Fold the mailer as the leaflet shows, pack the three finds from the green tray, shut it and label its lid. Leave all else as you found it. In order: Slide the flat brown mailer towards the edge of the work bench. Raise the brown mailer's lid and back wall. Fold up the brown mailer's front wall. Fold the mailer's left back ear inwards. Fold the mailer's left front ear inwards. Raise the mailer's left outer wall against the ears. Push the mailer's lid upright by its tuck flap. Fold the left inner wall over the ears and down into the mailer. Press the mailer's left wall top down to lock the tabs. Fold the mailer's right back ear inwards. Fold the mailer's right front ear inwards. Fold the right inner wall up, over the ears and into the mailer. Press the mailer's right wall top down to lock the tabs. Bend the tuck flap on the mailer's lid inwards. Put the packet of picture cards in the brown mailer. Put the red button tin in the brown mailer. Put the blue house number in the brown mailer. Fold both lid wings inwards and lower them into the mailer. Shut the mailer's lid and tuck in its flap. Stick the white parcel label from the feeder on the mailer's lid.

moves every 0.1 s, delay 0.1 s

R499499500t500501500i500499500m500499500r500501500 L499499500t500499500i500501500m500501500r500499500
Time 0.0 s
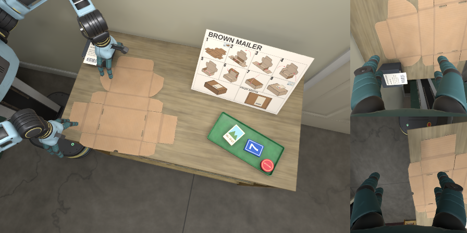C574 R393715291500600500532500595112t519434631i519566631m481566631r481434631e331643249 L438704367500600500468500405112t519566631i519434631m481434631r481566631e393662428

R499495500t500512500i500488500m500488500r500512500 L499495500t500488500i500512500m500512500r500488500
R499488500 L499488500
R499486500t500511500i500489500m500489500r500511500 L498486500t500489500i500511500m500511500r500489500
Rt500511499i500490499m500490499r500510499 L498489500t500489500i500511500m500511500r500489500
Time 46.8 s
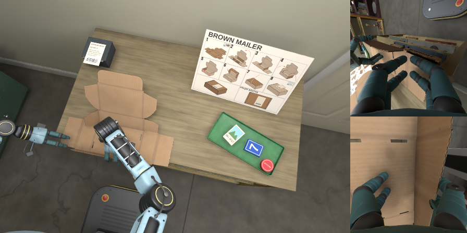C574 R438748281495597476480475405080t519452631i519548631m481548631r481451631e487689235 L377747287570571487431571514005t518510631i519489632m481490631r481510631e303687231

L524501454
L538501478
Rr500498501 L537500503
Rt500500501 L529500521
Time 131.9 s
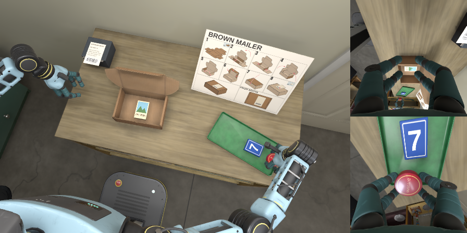C574 R604738271501600500555500584040t519472631i519528631m481526630r481473630e551670217 L404707337530595494519500598025t519520631i519479631m481479631r481521631e332665287

hold
hold
hold
hold
R478497509501498500500
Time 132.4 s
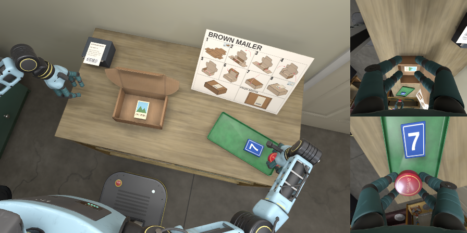C574 R604735271500600500555500584040t519472631i519528631m481526630r481473630e551668216 L404707337530595494519500598025t519520631i519479631m481479631r481521631e332665288

R458495520501496500500
R441494529500495500500e500501489
R434493533500494501500
R432493534500494501500
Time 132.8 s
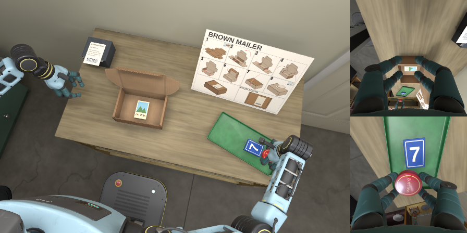C574 R592734277501600500551500586040t519472631i519528631m481526630r481473630e552669213 L404706337530595494519500598025t519520631i519479631m481479631r481521631e332665287

R432493534500494501500
R432494534500494501500
R432494534501494501500
R432493534501494501500
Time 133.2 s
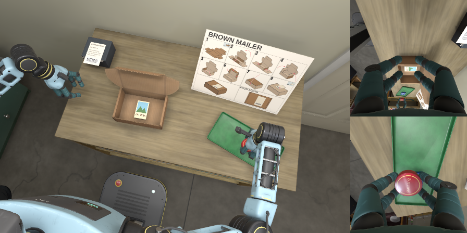C574 R574732287501600500546500589040t519472631i519528631m481526630r481473630e550671214 L403707337530595494519500598025t519520631i519479631m481479631r481521631e332665288

R432493534501494500500
R432493534500494500500
R432493534500493500500
R433493535500493501500
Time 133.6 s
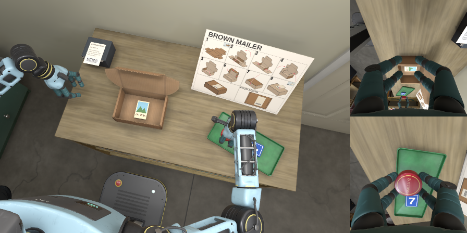C574 R550730300501600500540500592040t519472631i519528631m481526630r481473630e545678224 L403707337530595494519500598025t519520631i519479631m481479631r481521631e332665287

R433493534500494501500
R433493533501494501500
R432493531501494500500
R431495528501495500500
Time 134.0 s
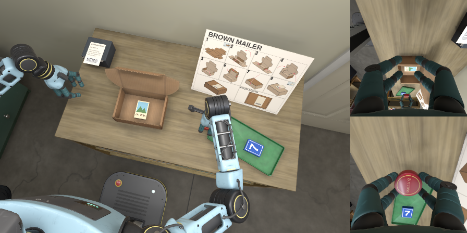C574 R529729311500600500533500594040t519472631i519528631m481526630r481473630e537682237 L403707337530595494519500598025t519520631i519479631m481479631r481521631e332665287

R429496523500495500500
R428497519500496500500
R427498516500496500500
R427498515501496501500
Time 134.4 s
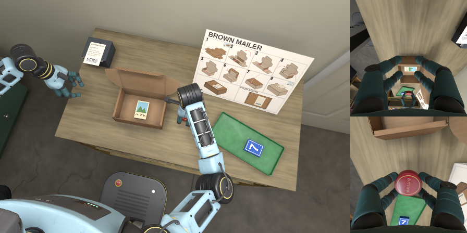C574 R507728319501600499528500596040t519472631i519528631m481526630r481473630e527685248 L403707337530595494519500598025t519520631i519479631m481479631r481521631e332665287

R427499514501496501500
R427499514501496501500
R427499514501496500500e457496530
R427499514501496500500
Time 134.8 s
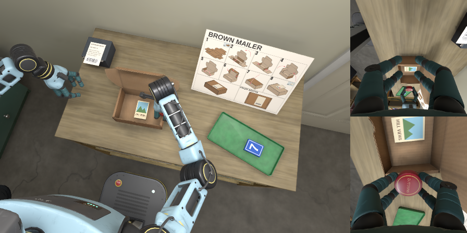C574 R484728324500600500524500597040t519472631i519528631m481526630r481473630e514686257 L403707337530595494519500598025t519520631i519479631m481479631r481521631e332665287

R427499514500496500500
R430499513500496501500
R435500513
R446503513501498501500
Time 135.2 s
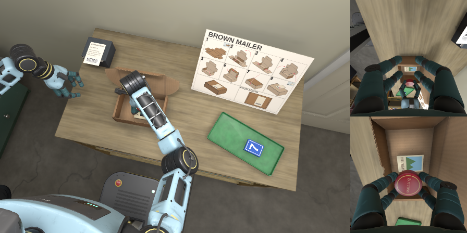C574 R464728328501600499521501598040t519472631i519528631m481526630r481473630e502684263 L403707337530595494519500598025t519520631i519479631m481479631r481521631e332665287

R458508512
R474518509
R488529504501499500500
R497538501
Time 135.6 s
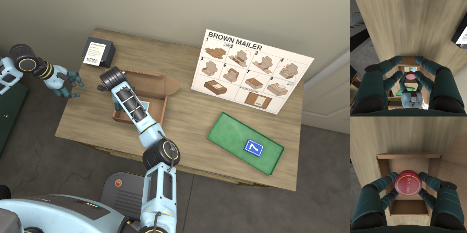C574 R448731333500600499519501598040t519472631i519528631m481526630r481473630e488680268 L403707337530595494519500598025t519520631i519479631m481479631r481521631e332665287

R501541499
R501538498
R501532498
R501526498
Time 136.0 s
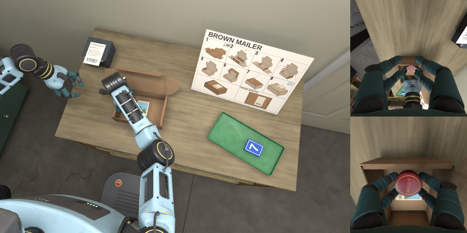C574 R447744333501600500518500598040t519472631i519528631m481526630r481473630e484682267 L403707337530595494519500598025t519520631i519479631m481479631r481521631e332665287

R501520498
R501513498
Rt499509498i501485496m501487496r501514496
Rt500503499i500495499m500495499r500505499
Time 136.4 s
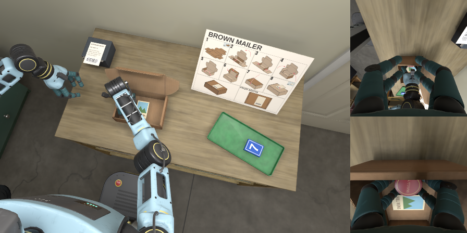C574 R447750333501600500518500598040t519472631i519528631m481526630r481473630e483682266 L403707337530595494519500598025t519520631i519479631m481479631r481521631e332665287

Rt500499500i500501500m500501500r500499500
Rt500497500i500503500m500503500r500497500
Rt500496500i500504500m500504500r500496500
hold
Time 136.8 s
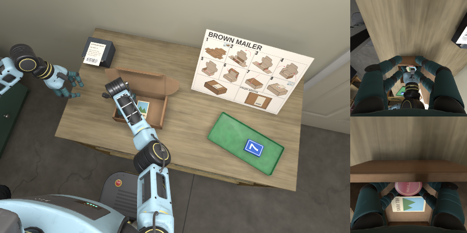C574 R447751333500600500518500598045t519469631i519530631m481528631r481471630e483682266 L403707337530595494519500598025t519520631i519479631m481479631r481521631e332665287

hold
Rm500503500r500498500
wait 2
Ri500501500
hold
R502500498
hold
Rr500499501
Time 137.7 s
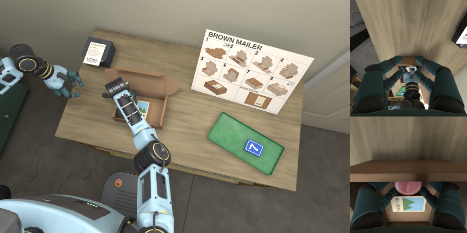C574 R448751333500600500518500598050t519467631i519533631m481532631r481468630e483682266 L403707337530595494519500598025t519520631i519479631m481479631r481521631e332665287

R502499498
hold
hold
hold
R501484499
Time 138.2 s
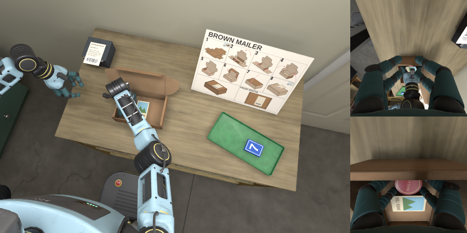C574 R448751333500600500518500598050t519467631i519533631m481532631r481466631e483682266 L403707337530595494519500598025t519520631i519479631m481479631r481521631e332665287

R501469499
R501456499
R502451498t500494501i500506501m500507501r500494500e514492506
R511450496500498500500t500482501i500518501m500519501r500482500e520492505
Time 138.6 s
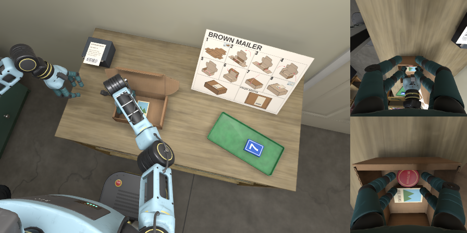C574 R448740333500600501518499598052t519466631i519534631m481534631r481466631e487682267 L403707337530595494519500598025t519520631i519479631m481479631r481521631e332665287

R522453493499496500500t500480500i500520500m500521500r500480500e528494503
R541466489499492500500
R558480485499488500500
R569492483499486500500
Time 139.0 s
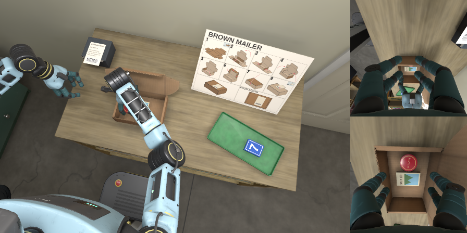C574 R458728331500600501512499599090t519446631i519552631m481553631r481447632e498682266 L403707337530595494519500598025t519520631i519479631m481479631r481521631e332665287

R574497481499485500500i500502500
R575499481499485500500
R575500481499485500500
R575500481500485500500
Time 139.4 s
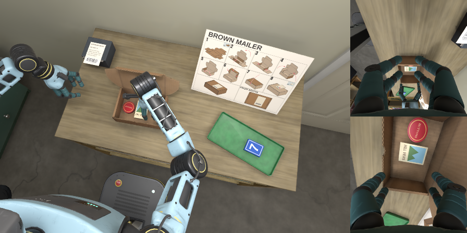C574 R478727326500600500497500600092t519446631i519554631m481554631r481446631e512684260 L403707337530595494519500598025t519520631i519479631m481479631r481521631e332665287

R576500481500485499500
R576500481500485499500
R575500481499485499500
R574501480499484500500
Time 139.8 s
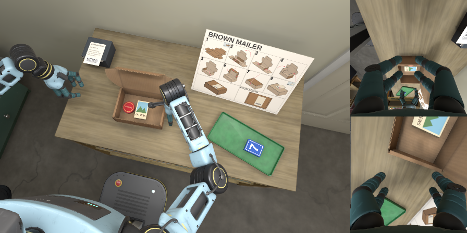C574 R502727321500600501481499598093t519446631i519555631m481554631r481446631e527683250 L403707337530595494519500598025t519520631i519479631m481479631r481521631e332665287

R573501478499483500500
R572503475500481500500
R570505472500480500500
R569507470500479499500
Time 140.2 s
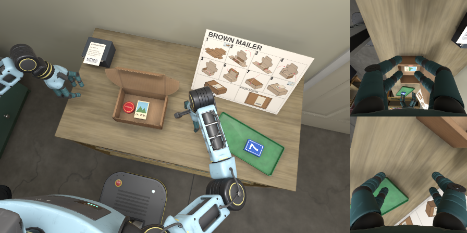C574 R524728314499600500462500593093t519446631i519555631m481554631r481446631e538679240 L403707337530595494519500598025t519520631i519479631m481479631r481521631e332665287

R569508468500478499500e525480467
R569508468500478499500
R569507468500478500500
R568507468500478500500
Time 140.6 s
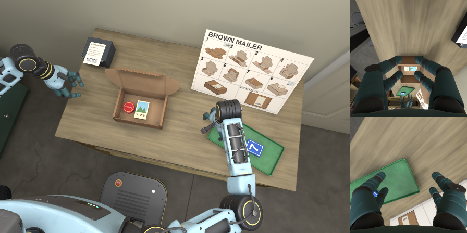C574 R546731304500600500442500581093t519446631i519555631m481554631r481446631e547673228 L403706337530595494519500598025t519520631i519479631m481479631r481521631e332665287

R568507468500478500500
R568508468500477499500
R568508468500477499500
R568508468500477499500
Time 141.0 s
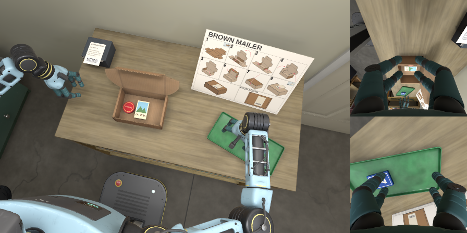C574 R571734293499600500422499562093t519446631i519555631m481554631r481446631e551667220 L403707337530595494519500598025t519520631i519479631m481479631r481521631e332665287

R565507469500479499500
R547505477500485499500
R526502486
hold
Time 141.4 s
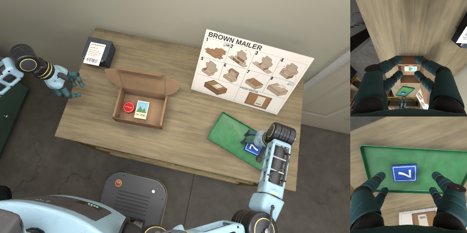C574 R588736285499600500411499546093t519446631i519555631m481554631r481446631e552666219 L404706337530595494519500598025t519520631i519479631m481479631r481521631e332665287

hold
hold
hold
hold
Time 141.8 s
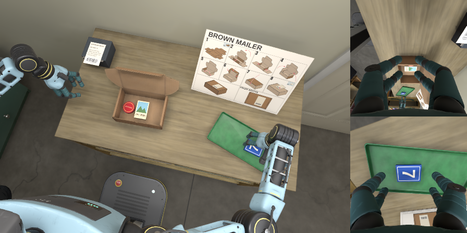C574 R589736285500600500411500546093t519446631i519555631m481554631r481446631e552666219 L403707337530595494519500598025t519520631i519479631m481479631r481521631e332665287

hold
R498499500
hold
hold
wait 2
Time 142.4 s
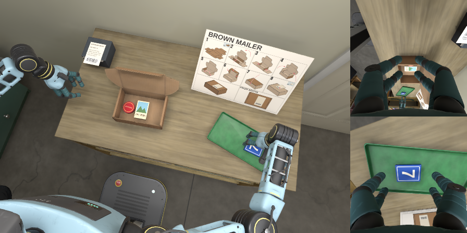C574 R588736285500600500411500546093t519446631i519555631m481554631r481446631e552666219 L403707337530595494519500598025t519520631i519479631m481479631r481521631e332665288

R499514500
R500527501
R500533501
R500530501
R500525500
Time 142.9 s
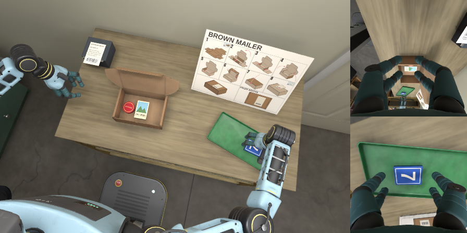C574 R588742286499600500411500546093t519446631i519555631m481554631r481446631e551669221 L403707337530595494519500598025t519520631i519479631m481479631r481521631e332665287

R499522499
R499515499
hold
hold
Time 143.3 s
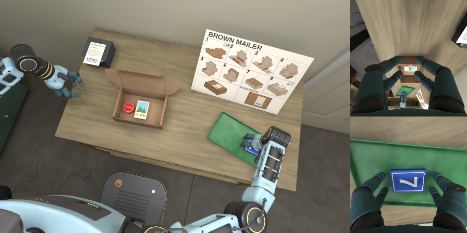C574 R589750286500600500411499546093t519446631i519555631m481554631r481446631e548672224 L403707337530595494519500598025t519520631i519479631m481479631r481521631e332665287

Rt500506500i500494500m500493500r500505500
Rt500512500i500488500m500487500r500511500
Rt500512500m500487500r500511500
Rt500505500i500490500m500494500r500510500
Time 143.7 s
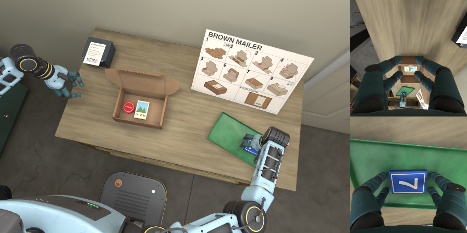C574 R589751286500600500411500546082t519451631i519550631m481549631r481450631e548672225 L403707337530595494519500598025t519520631i519479631m481479631r481521631e332665287

Rt500499500i500496500m500500501r500504500
Rt500504500i500495500m500494500r500504500
Rt500510500i500487500m500485500r500512500
Rt500516499i500479499m500477498r500520499
Ri500478498m500477498r500521498
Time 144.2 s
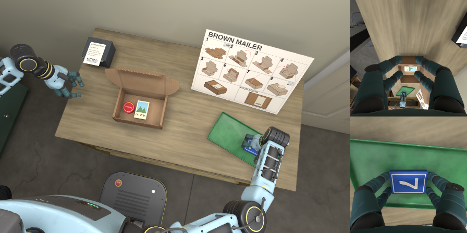C574 R589751286500600500411500546071t519457631i519544631m481543631r481457631e548672224 L403707337530595494519500598025t519520631i519479631m481479631r481521631e332665287

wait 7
R499498499
R499494499
R499489499
R499480499
R499471499
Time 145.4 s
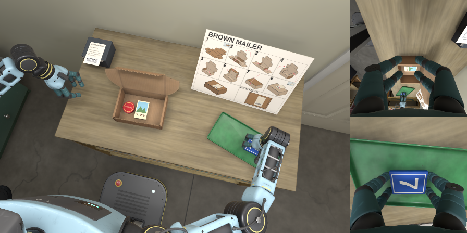C574 R589748286500600500411500546071t519457631i519544631m481543631r481457631e549671223 L404707337530595494519500598025t519520631i519479631m481479631r481521631e332665287

R499462499
R499458499
R498467499
hold
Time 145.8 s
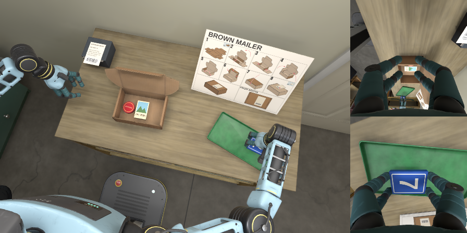C574 R589738286500600500411500546071t519457631i519544631m481543631r481457631e551668221 L404707337530595494519500598025t519520631i519479631m481479631r481521631e332665287

hold
hold
hold
hold
R483497506500492500500
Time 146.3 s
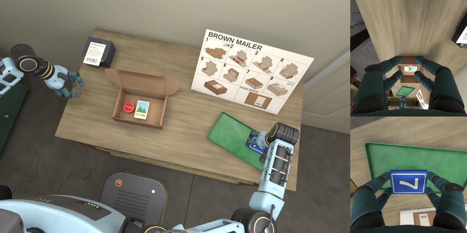C574 R589735286500600500411500546071t519457631i519544631m481543631r481457631e552666219 L404707337530595494519500598025t519520631i519479631m481479631r481521631e332665288

R467495513500484500500
R454494519500477500500
R449493521500475500500
R447493521500474500500e498502507
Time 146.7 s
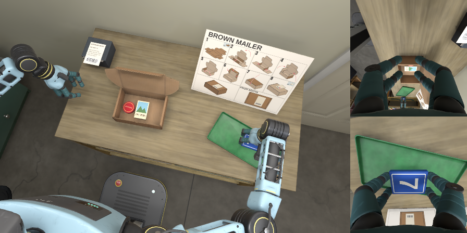C574 R577734291500600500404500527071t519457631i519544631m481543631r481457631e552667219 L404707337530595494519500598025t519520631i519479631m481479631r481521631e332665287

R446493521500474501500
R447493521500474501500
R447493522500474501500
R447493522500474500500
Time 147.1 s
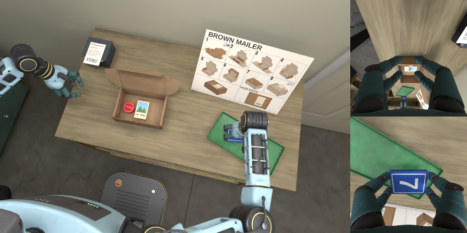C574 R561732298500600500400500499071t519457631i519544631m481543631r481457631e551668223 L403707337530595494519500598025t519520631i519479631m481479631r481521631e332665287

R447493522501474500500
R446494522500474500500
R447493522500474501500
R447493522500474501500
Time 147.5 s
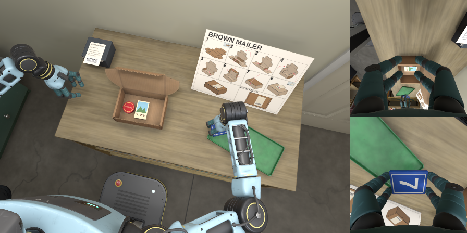C574 R546731304500600500403500474071t519457631i519544631m481543631r481457631e549670227 L403707337530595494519500598025t519520631i519479631m481479631r481521631e332665287

R447493521500474501500
R447494521501474500500
R448494520501474500500
R447494519501474500500
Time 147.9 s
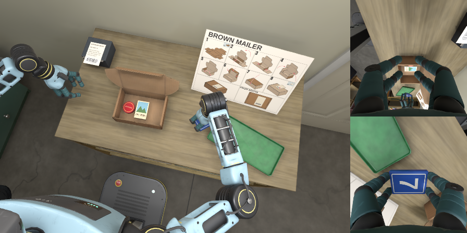C574 R528729313500600500417500445071t519457631i519544631m481543631r481457631e543674237 L403707337530595494519500598025t519520631i519479631m481479631r481521631e332665287

R448495517500474501500
R448497515500474501500
R449498513500474501500
R449498511500474500500
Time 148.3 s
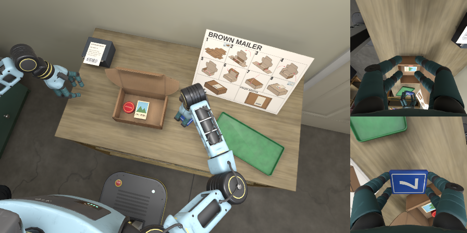C574 R511728318500600500436499423071t519457631i519544631m481543631r481457631e537676246 L403707337530595494519500598025t519520631i519479631m481479631r481521631e332665287

R449498511501474500500
R449499510501474500500
R449499511501474501500
R449500511500475500500
